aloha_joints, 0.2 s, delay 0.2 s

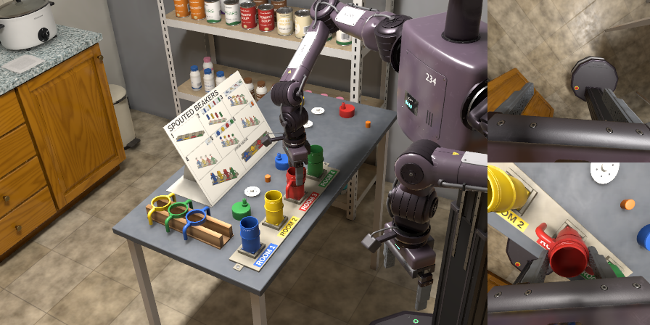R joints 73 82 -110 117 -57 -18 123, 311 -359 97, 0 0 -100, -7 -100 0, 61. L joints 143 75 -141 133 -83 9 142, 341 311 299, 0 0 -100, 0 -100 0, 110. Torso joints 894. Base. Camera 823 997 1183, -20 -79 -58, -95 30 -8
[2.493, 1.313, -2.463, 2.315, -1.440, 0.158, 2.485, 1.00, 1.282, 1.437, -1.923, 2.035, -0.997, -0.309, 2.153, 0.55, 0.894, 0.000, 0.000, 0.000]

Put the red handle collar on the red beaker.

[2.492, 1.311, -2.463, 2.314, -1.439, 0.159, 2.485, 1.00, 1.261, 1.417, -1.932, 2.010, -0.967, -0.313, 2.144, 0.66, 0.894, 0.000, 0.000, 0.000]
